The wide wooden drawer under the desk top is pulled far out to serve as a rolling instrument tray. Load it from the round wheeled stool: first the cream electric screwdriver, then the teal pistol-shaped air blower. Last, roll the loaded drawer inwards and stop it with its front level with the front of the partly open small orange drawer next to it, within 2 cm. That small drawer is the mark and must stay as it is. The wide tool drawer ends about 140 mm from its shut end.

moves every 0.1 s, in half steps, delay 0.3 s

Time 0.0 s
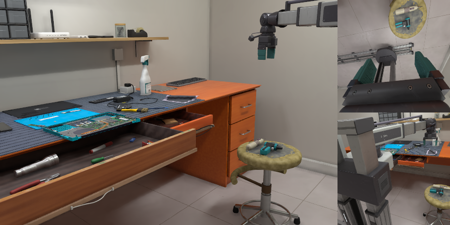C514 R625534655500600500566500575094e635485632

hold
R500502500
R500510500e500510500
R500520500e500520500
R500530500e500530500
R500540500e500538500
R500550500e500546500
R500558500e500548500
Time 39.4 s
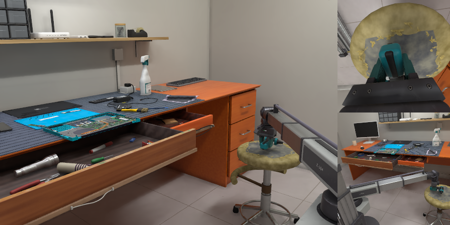C514 R635656667500600500421500562040e635607641

R502438499e500454500
R502440499e500454500
R500438500e498452501
R500440500e498454501
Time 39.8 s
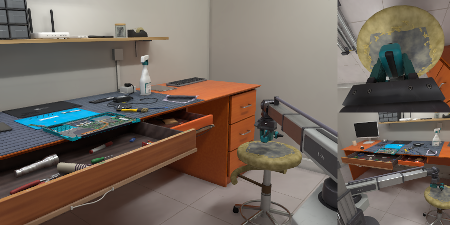C514 R635646667500600500421500562040e635597641

R500440500e498454501
R500438500e498452501
R500440500e498454501
R500436500e498454501
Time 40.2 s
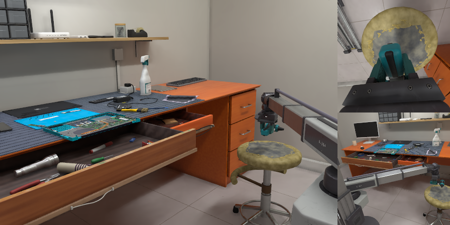C514 R635636666500600500421500562040e635587641

R500436500e498454501
R500438500e498452501
R500438500e498454501
R500438500e498454501
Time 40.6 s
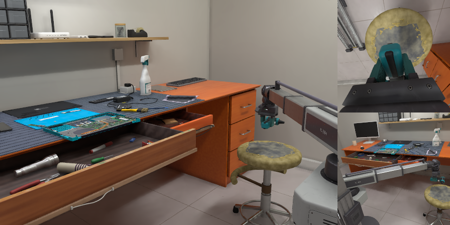C514 R635626666500600500421500562040e635577641

R500438500e498454501
R500436500e498454501
R500438500e498454501
R500438500e498452501
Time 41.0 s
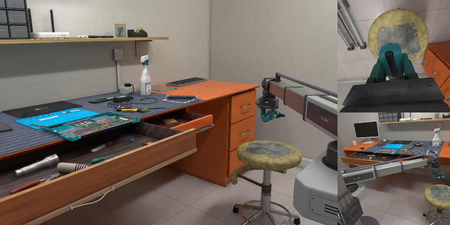C514 R635616667500600500421500562040e635567641

R500440500e498454501
R500442500e498454501
R500450500e500454500
R500462500e500464500
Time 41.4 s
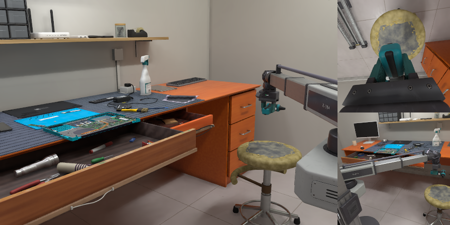C514 R635606667500600500421500562040e635557641

R502476499e500478500
R502490499
hold
hold
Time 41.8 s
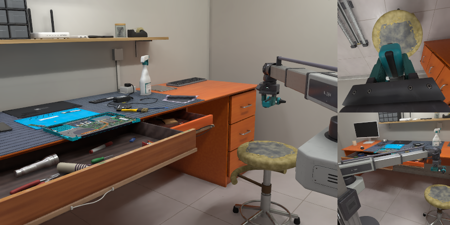C514 R635596667500600500421500562040e635547641

R474500484499506498500
R446500467499514498500
R420500451502520499500
R408500444502524499500
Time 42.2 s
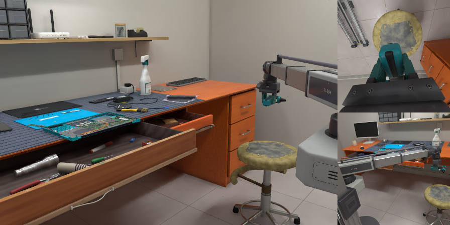C514 R635595666500600500421500562040e635546641

R401500437500526500500
R401500437500528500500
R401500437501528502500
R399500438500526500500
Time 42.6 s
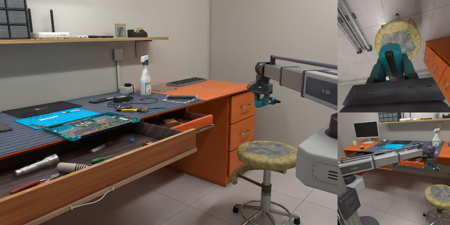C514 R621595658501600500430501572040e622546633

R399500438500526500500
R399500438500526500500
R401500437500526500500
R402500439500526500500
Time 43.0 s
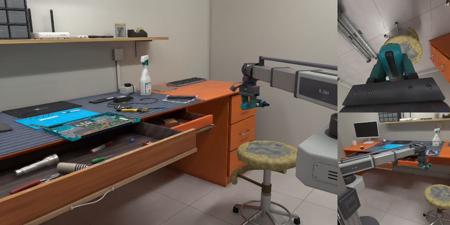C514 R600595645501600500446500584040e604546620

R400500440500526500500
R399500438500528500500
R399500438500528500500
R401500437500526500500
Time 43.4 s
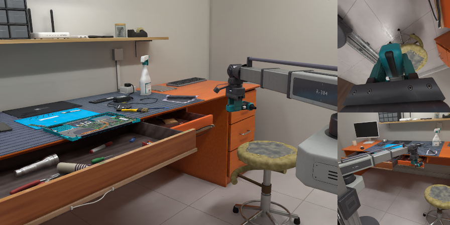C514 R580595633501600500463500593040e587546609

R401500437500526500500
R399500438500526500500
R400500440500526500500
R400500440500526500500
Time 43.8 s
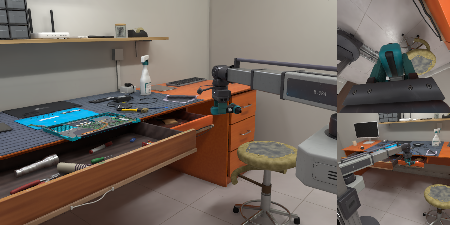C514 R557595618501600500484500599040e564546594

R402500439501526502500
R402500439501526502500
R402500439498526501500
R400500440498526501500
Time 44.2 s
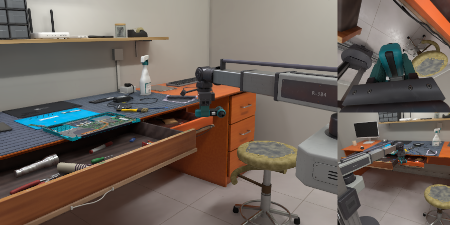C514 R538595607501600500501500600040e551546586

R399500438500526500500
R402500439500526500500
R399500438500526500500
R400500440500526500500
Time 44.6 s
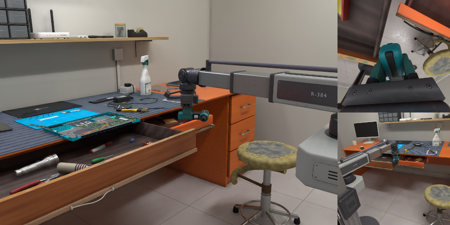C514 R515595593500600500523500597040e529546573

R402500439498526501500
R401500437498526501500
R399500438500526500500
R400500440500526500500
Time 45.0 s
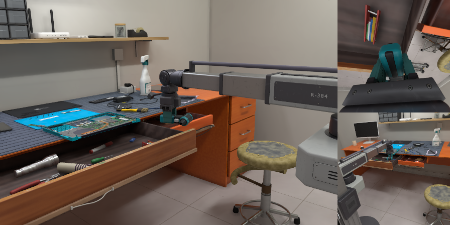C514 R497595582501600501539499592040e515546565

R411500445500524500500
R423500451498522501500
R441500463498516501500
R459500475500510500500
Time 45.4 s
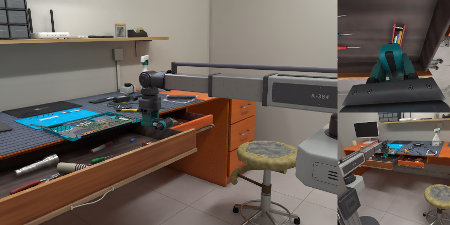C514 R477595570501600501556499583040e497546555

R478500486
R493500497500502500500
R501500502
hold
